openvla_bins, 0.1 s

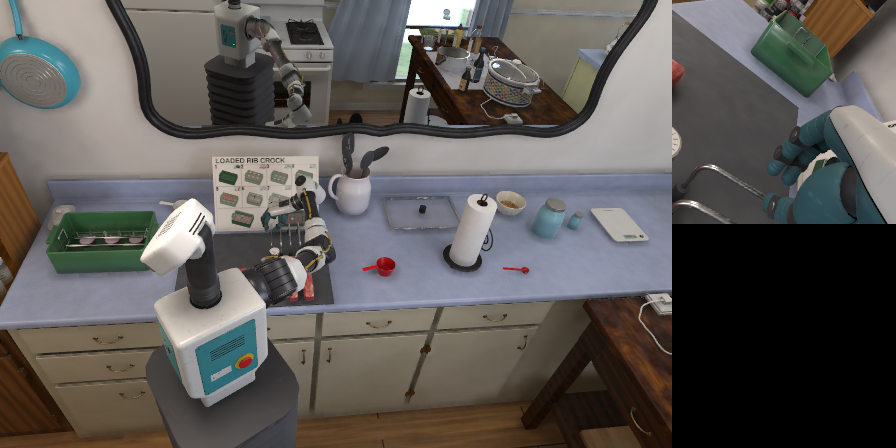R -249 16 1781, -38 72 59, -92 -20 -34, 13, tips 15 33 125, 24 61 126, 6 61 125, -10 40 66, -22 39 60. Base. Camera 1312, 7 -74 -66

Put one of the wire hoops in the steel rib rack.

128 132 130 128 128 128 35 128 128 128 128 128 128 128 128 128 128 128 128 128 128 128 128 128 128
